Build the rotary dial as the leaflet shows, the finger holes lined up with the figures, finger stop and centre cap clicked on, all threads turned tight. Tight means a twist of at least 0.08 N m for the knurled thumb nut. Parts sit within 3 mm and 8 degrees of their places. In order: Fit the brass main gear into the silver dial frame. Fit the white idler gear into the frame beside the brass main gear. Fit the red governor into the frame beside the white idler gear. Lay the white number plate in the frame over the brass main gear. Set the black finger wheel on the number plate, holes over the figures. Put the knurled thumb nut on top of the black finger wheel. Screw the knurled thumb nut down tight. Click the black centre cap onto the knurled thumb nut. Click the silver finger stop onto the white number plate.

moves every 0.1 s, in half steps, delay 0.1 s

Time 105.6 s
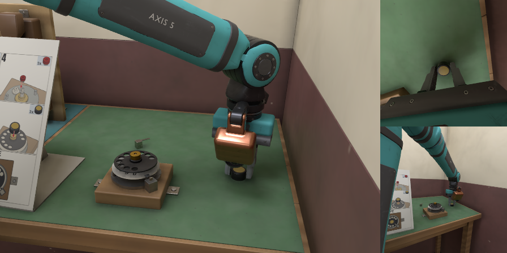C525 R524596404500600500595500469030

hold
hold
hold
hold
R496498499
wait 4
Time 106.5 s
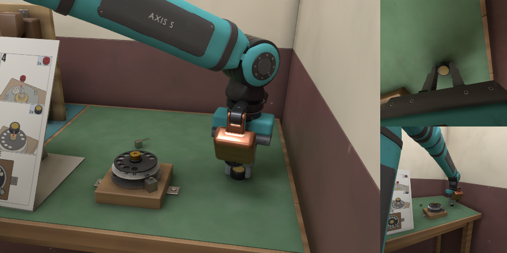C525 R524596404500600500595500469029

R499488496
R497476497
R492458496
R479448494500498500500
R452444488500496500500
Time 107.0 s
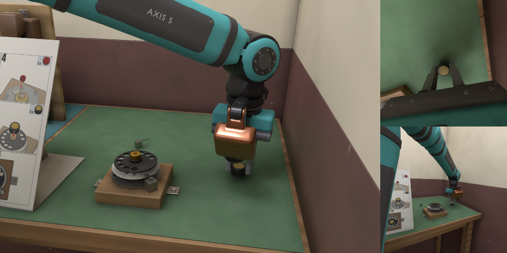C525 R524593404500600500595500469029

R422442481500492500500
R393436473500488500500
R376432469500486500500
R364432468500486500500
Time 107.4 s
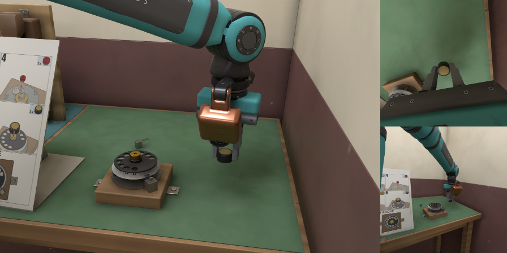C525 R514584402500600500596500473029

R359442467500486500500
R360462466500486502500
R366482468500488502500
R382498473500490502500
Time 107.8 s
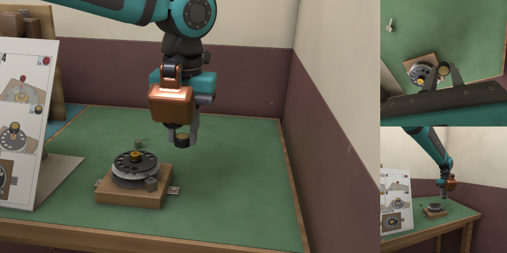C525 R492574397501600500598499480029

R404506477500492500500
R435512485500494500500
R460516490
R481514495
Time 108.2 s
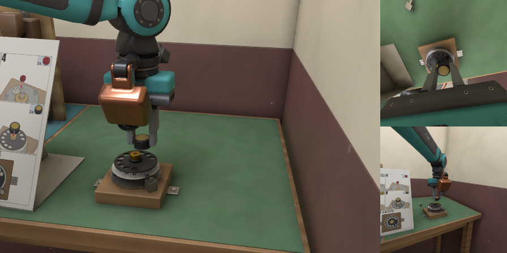C525 R476574393501600500599499485029

hold
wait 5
R502502500
hold
hold
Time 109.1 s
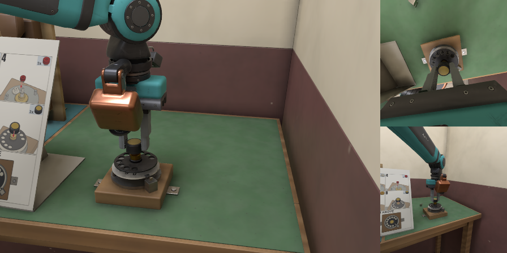C525 R474576393500600500599500486029

hold
hold
R500508500
R500514500
R500522500
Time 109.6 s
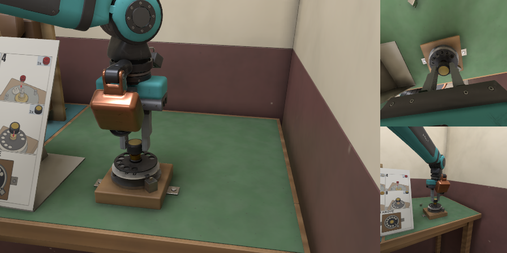C525 R474577393500600500599500486029

R498524498
R498522498
R498518498
hold
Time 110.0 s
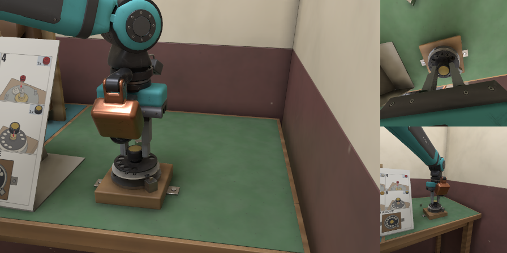C525 R474580393500600500599500486029

hold
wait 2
R500504498
R500506498
R500510498
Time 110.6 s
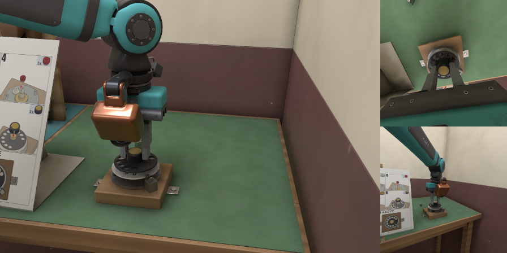C525 R474581393500600500599500486029

R500512500
R500518500
R500520500
R500522500
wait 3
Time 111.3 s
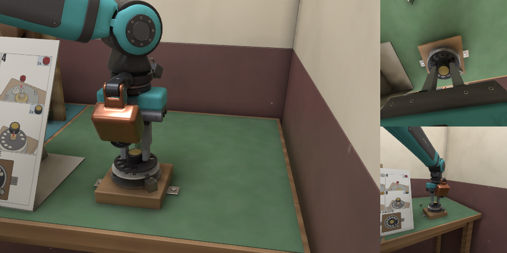C525 R474581393500600500599500486029

R500516500
R500510498
R500504498
R500498498
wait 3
R500498500500500500510
R500498500500500500508
hold
R498500498
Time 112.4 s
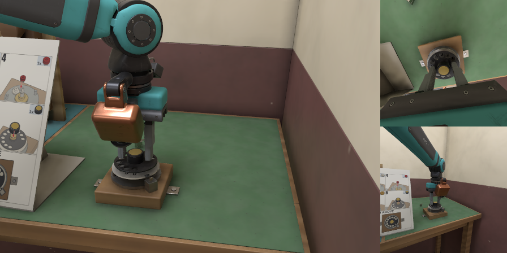C525 R474581393500600500599500486037

hold
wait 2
R500488500
R500474502500496500500
R500466512502482500500
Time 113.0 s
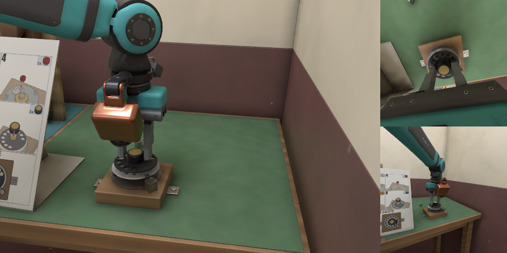C525 R474581393500600500599500486037

R498468527504462499500
R494474547506436501500
R492482565510414501495
R490490578512396504500
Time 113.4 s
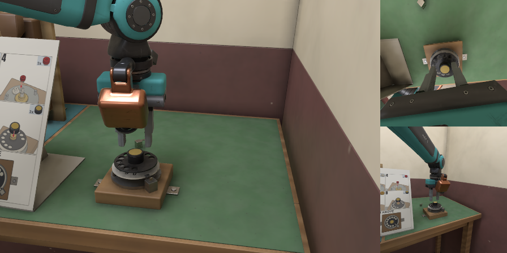C525 R473575396500600502600500502037

R488496585513388506497
R487502586513384506500
R486510584512382508500
R487520579510382510500
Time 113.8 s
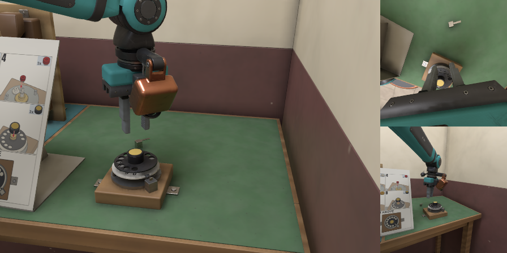C525 R472574409495600506582501557029

R488532572509380511500
R490542567507380512500
R492548563505382513500
R493548559502388514500
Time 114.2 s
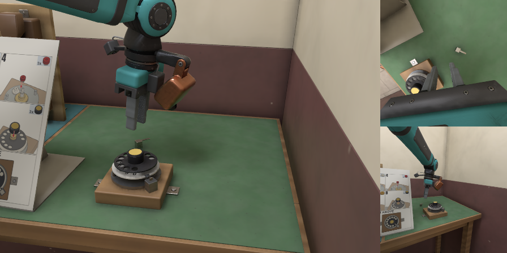C525 R470578421486599504530500595029

R493546553500394514500
R495542544500410512500
R497538534499426508500
R498534522498448506500
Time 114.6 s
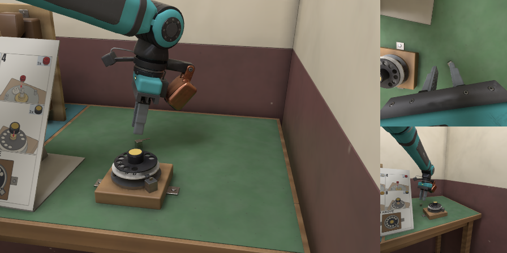C525 R469585431479598493471500596029

R497526514498468504500
R499518506499484502500
R499510502
R498504499
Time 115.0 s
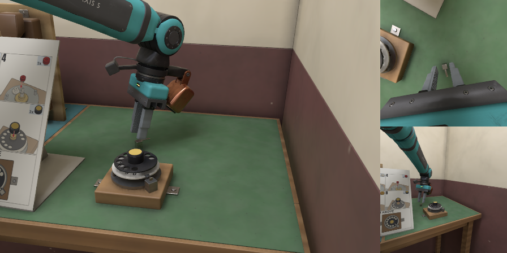C525 R469590434479597487450500586029

hold
hold
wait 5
R497504498
R497512498500502500500
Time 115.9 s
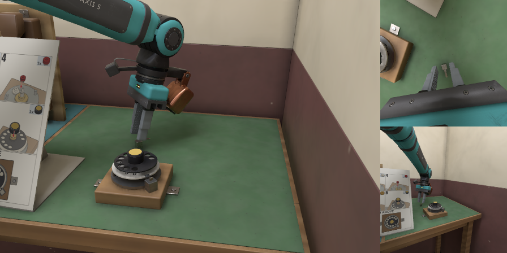C525 R469590434479597487449500586029

R496522500
R498528499
R498528499
R499522497
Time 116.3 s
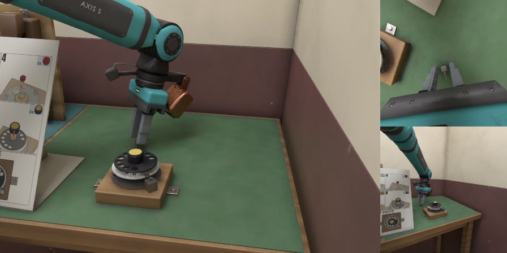C525 R468594434478597487450500586029

hold
hold
hold
R498500499501500498478
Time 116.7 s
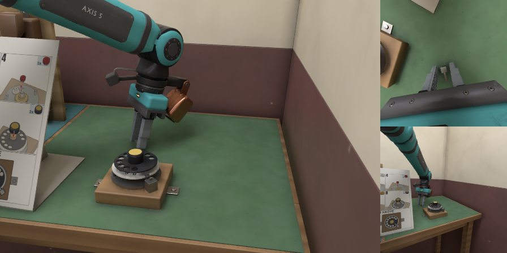C525 R469596434478597487450500586029

hold
hold
hold
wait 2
R500488500
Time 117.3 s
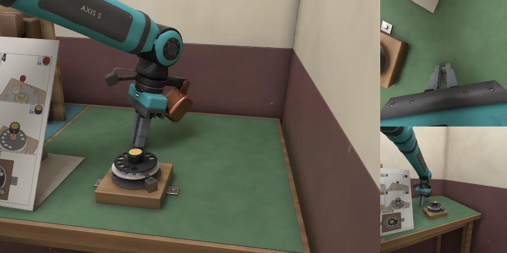C525 R468596434479597487450500586013

R499472497
R502454489500494500500
R503442479500482500500
R509436457500460500500
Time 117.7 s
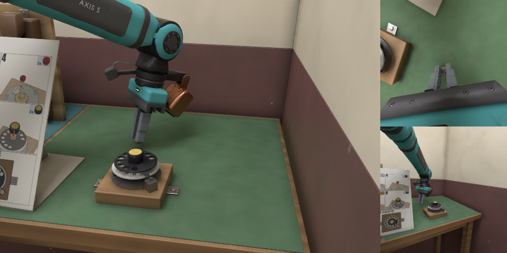C525 R469591433479597487449500586013

R516432432500438500500
R524426410500414500500
R528422393500400500500
R529430382500390500500
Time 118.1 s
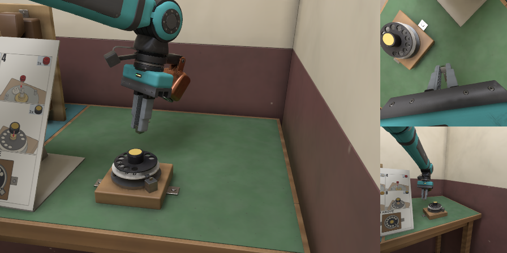C525 R472580423485597482422500563013

R530446376498386501500
R532468370497384499500
R532486368497386499500
R528498375498392498500
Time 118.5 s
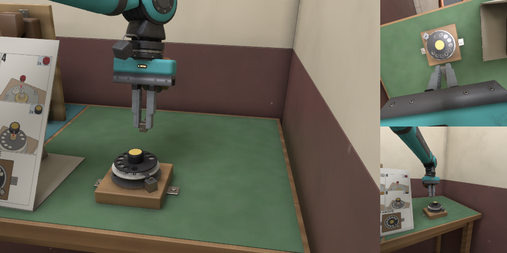C525 R477572404498597476400500506013

R526504386498400500500
R522510404498416500500
R518518422498432499500
R513534447500452500500
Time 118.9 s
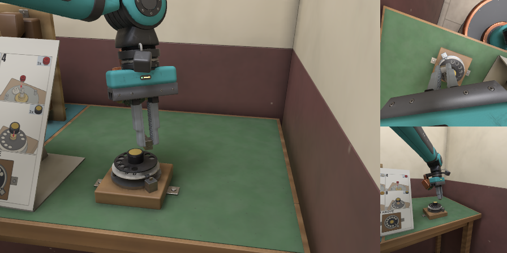C525 R481572386511597478411500455013

R507546467501470498500
R504548483
R500540493
R500526497
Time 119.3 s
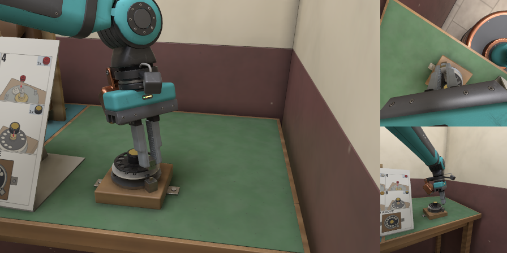C525 R482579381515597480420500440013

hold
R500506500
hold
hold
hold
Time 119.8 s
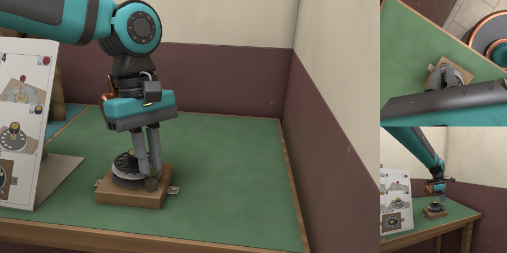C525 R482581381515597481420500440013

hold
hold
R500502500
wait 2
R501506498
R501512498
R501514498
R498514499
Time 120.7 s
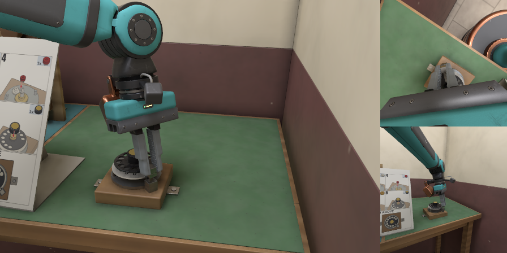C525 R482582381515597481420501440013

R498510499
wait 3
R500504500
R498504499
hold
R496504499
hold
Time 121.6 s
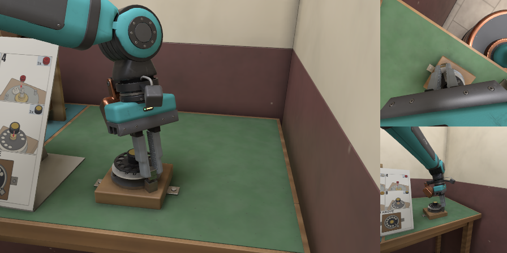C525 R482583381515597480420501440013

hold
R500504500
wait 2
R501508498
R501510498
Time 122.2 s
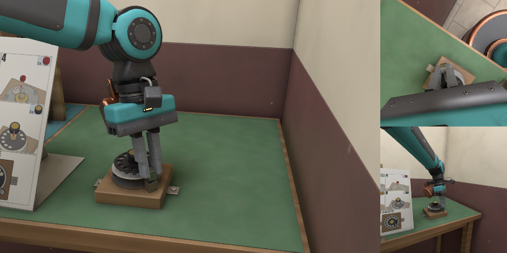C525 R482583381515597481420500440013

R501516498
R501520498
R501526498
R501530498
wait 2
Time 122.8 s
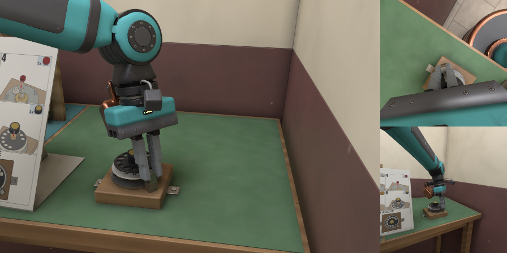C525 R482584381515597480420501440013

hold
R501516498
R500512500
R500504500
R500498500
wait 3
R501498498500500500510
R501498498500500500507
hold
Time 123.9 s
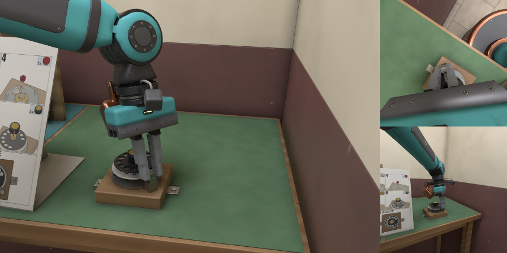C525 R482584381515597481420500440023

R498500499
hold
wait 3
R498486499
R498468499500500500505
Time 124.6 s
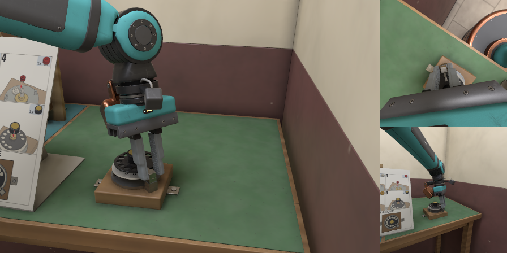C525 R482584381515597480420500440020

R498440499
R500418497500500500510
R501404498
R501402498
